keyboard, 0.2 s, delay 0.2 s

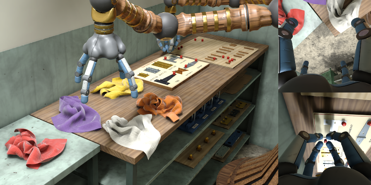R 184 670 2026, 0 100 0, 22 0 -98, 21, tips 0 -21 178, 20 0 178, 0 20 179, -20 0 179. L -99 488 1080, 0 100 0, 49 0 87, 195, tips 0 110 179, 110 0 179, 0 -110 179, -110 0 179. Base. Camera 746, 1 43 90, 100 -2 0

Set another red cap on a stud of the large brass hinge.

R> d20 w44 e1
